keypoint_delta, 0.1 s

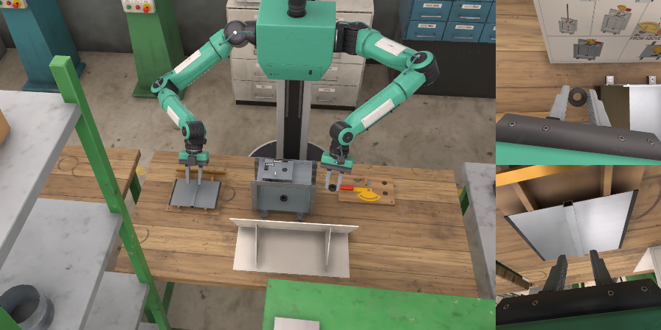R -269 1488 1254, -6 86 -50, 99 0 -13, 36. L 262 1402 1140, -12 91 -41, -96 0 29, 29. Base. Camera 1579, -3 75 67, 100 4 0

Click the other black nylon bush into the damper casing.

R500500500 L463473526508500498490500503 B500500500
